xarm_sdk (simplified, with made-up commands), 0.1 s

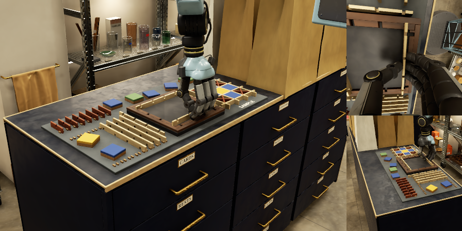R 567 57 56, -9 0 -100, -99 5 9, 4, tips 0 -16 176, 30 12 178, 0 12 178, -30 12 178. Base. Camera -117 997 574, 58 -70 -42, -76 -65 2
arm.set_servo_cartesian([567.4, 57.3, 55.9, 174.6, -0.4, -93.1])
arm.set_gripper_position(24)
arm.move_thumb(0.0, -15.5, 175.7)
arm.move_index(30.3, 12.3, 178.0)
arm.move_middle(0.0, 12.1, 178.4)
arm.move_ring(-30.3, 11.9, 178.3)
base.move(0.0, 0.0, 0.0)

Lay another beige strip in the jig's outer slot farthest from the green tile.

arm.set_servo_cartesian([567.3, 57.3, 56.1, 174.6, -0.4, -93.1])
arm.set_gripper_position(80)
arm.move_thumb(0.0, -22.0, 175.7)
arm.move_index(30.3, 18.8, 178.0)
arm.move_middle(0.0, 19.2, 178.4)
arm.move_ring(-30.3, 19.9, 178.3)
